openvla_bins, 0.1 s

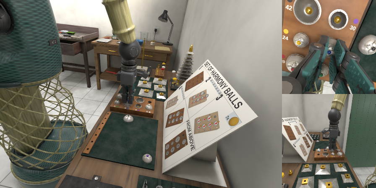R -62 22 664, -7 85 52, -15 50 -85, 13. Camera 429, 8 -85 -52

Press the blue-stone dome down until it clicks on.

128 128 128 128 128 128 30
